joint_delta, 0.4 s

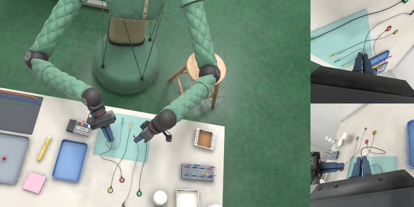R joints 48 35 -37 106 -137 66 -133, 921 -159 121, 74 39 -55, 16 -90 -41, 5. L joints 63 18 -46 83 -110 87 -83, 922 -37 102, 15 -53 -84, 70 -55 47, 5. Torso joints 543. Camera 1340 -192 1465, -40 17 -90, 8 99 15

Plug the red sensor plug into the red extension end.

R514492498483514489483495 L478485545481533506627495
